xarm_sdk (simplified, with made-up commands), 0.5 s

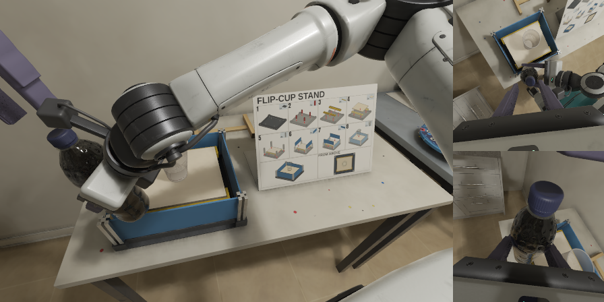R 450 86 1035, 47 45 -76, 79 -60 13, 69. L 441 108 1217, 0 -20 -98, -50 -85 17, 55. Base. Head -23 43. Camera 147 -32 1349, 68 -28 -68, -39 -92 0
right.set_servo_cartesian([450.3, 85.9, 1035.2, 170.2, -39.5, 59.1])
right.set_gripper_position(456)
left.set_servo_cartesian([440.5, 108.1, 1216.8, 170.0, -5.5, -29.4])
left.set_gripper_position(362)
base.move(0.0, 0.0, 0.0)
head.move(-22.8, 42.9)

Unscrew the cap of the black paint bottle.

right.set_servo_cartesian([449.8, 85.0, 1035.2, 169.7, -38.0, 59.4])
right.set_gripper_position(407)
left.set_servo_cartesian([438.7, 103.9, 1210.9, 171.1, -6.4, -29.5])
base.move(0.1, 0.0, 0.0)
